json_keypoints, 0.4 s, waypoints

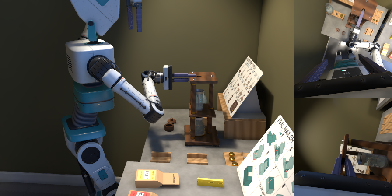R 564 -189 1088, 88 -47 0, 0 0 -100, 12. L 302 4 1351, 0 0 -100, 0 -100 0, 128. Base. Camera -253 -1577 1555, 34 88 -34, 93 -37 -3
{"right": {"points": [458.2, -132.9, 1087.6, 564.0, -189.3, 1103.9, 564.1, -189.4, 1072.1]}, "left": {"points": [302.1, 3.9, 1470.7, 302.3, -70.3, 1350.8, 302.2, 77.7, 1350.6]}, "base": [0.0, 0.0, 0.000]}

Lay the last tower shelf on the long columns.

{"right": {"points": [458.2, -132.8, 1087.8, 564.0, -189.3, 1109.5, 564.1, -189.4, 1066.7]}, "left": {"points": [302.4, 3.9, 1470.7, 302.6, -70.2, 1350.8, 302.5, 77.8, 1350.6]}, "base": [0.2, 0.0, 0.000]}
